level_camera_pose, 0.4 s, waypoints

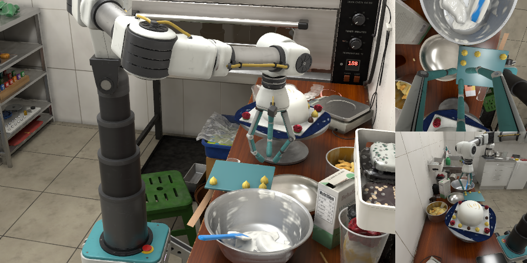R 183 685 1185, 0 100 0, -79 0 61, 26, tips 0 -19 199, 17 10 200, -17 9 199. Base. Camera 1628, 0 46 89, 100 1 0
R546671546500600500421500561026t500500500i500500500m500500500 B500500500

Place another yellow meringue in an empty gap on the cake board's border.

R543679543500600500423500564026
